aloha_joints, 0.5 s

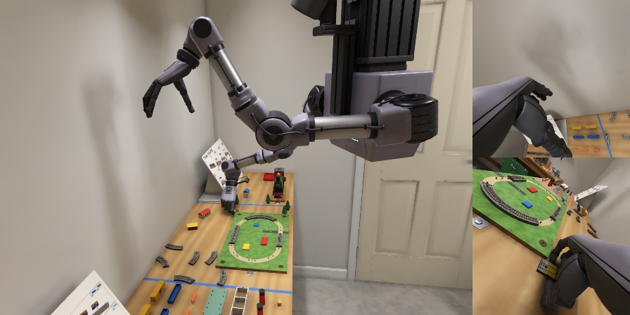R joints 11 42 49 83 -76 -103, 362 -539 857, 0 1 -100, 44 90 1, 20, tips 15 22 108, 23 70 109, 5 44 74, -11 40 66, -27 37 59. L joints 80 -22 71 162 115 -172, 623 -33 1485, 0 0 -100, -100 0 0, 96, tips 15 12 123, 26 -105 124, 5 -106 125, -16 -106 122, -40 -102 103. Torso joints 790. Base. Camera 628 838 1606, -20 -93 -30, -97 23 -5
[1.397, -0.388, 1.242, 2.831, 2.010, -3.006, 1.00, 0.015, 0.012, 0.123, 0.026, -0.105, 0.124, 0.005, -0.106, 0.125, -0.016, -0.106, 0.122, -0.040, -0.102, 0.103, 0.201, 0.735, 0.861, 1.448, -1.335, -1.796, 0.20, 0.015, 0.022, 0.108, 0.023, 0.070, 0.109, 0.005, 0.044, 0.074, -0.011, 0.040, 0.066, -0.027, 0.037, 0.059, 0.790, 0.000, 0.000, 0.000]

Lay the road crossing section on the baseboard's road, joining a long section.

[1.397, -0.387, 1.242, 2.831, 2.011, -3.007, 1.00, 0.015, 0.012, 0.123, 0.026, -0.105, 0.124, 0.005, -0.106, 0.125, -0.016, -0.106, 0.122, -0.040, -0.102, 0.103, 0.201, 0.732, 0.856, 1.446, -1.331, -1.801, 0.04, 0.015, 0.034, 0.109, 0.022, 0.061, 0.110, 0.005, 0.043, 0.074, -0.012, 0.040, 0.065, -0.027, 0.038, 0.059, 0.790, 0.000, 0.000, 0.000]
